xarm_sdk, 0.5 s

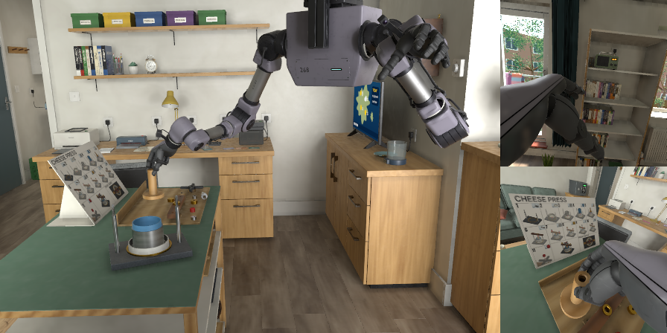R 381 -571 202, 39 -14 -91, -32 -95 0, 23, tips 14 29 124, 22 67 126, 5 67 125, -12 43 56, -28 39 51. L 566 430 598, 79 -15 -59, -46 -78 -42, 96, tips 15 12 123, 26 -105 124, 5 -106 125, -16 -106 122, -40 -102 103. Base. Camera 1411 705 607, -77 -59 -24, -61 80 -2
right.set_servo_cartesian([380.9, -571.1, 202.4, 179.7, -24.6, -18.5])
right.set_gripper_position(207)
right.move_thumb(13.8, 28.8, 124.3)
right.move_index(22.2, 66.8, 125.6)
right.move_middle(5.0, 67.4, 124.9)
right.move_ring(-11.8, 42.9, 55.7)
right.move_little(-27.6, 39.5, 50.8)
left.set_servo_cartesian([565.9, 429.7, 598.1, -144.4, -43.6, -56.7])
left.set_gripper_position(850)
left.move_thumb(15.0, 12.0, 123.1)
left.move_index(25.9, -105.4, 124.4)
left.move_middle(5.0, -106.2, 125.3)
left.move_ring(-16.1, -106.4, 121.7)
left.move_little(-39.7, -102.0, 103.2)
base.move(0.0, 0.0, 0.0)

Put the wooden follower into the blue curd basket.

right.set_servo_cartesian([469.6, -480.4, 223.3, 179.8, -24.8, -2.0])
right.set_gripper_position(76)
right.move_thumb(19.4, 63.2, 109.3)
right.move_index(20.8, 48.6, 119.6)
right.move_middle(5.0, 50.4, 117.9)
right.move_ring(-11.7, 42.9, 55.6)
right.move_little(-27.6, 40.5, 50.8)
left.set_servo_cartesian([565.9, 429.6, 598.1, -144.4, -43.6, -56.7])
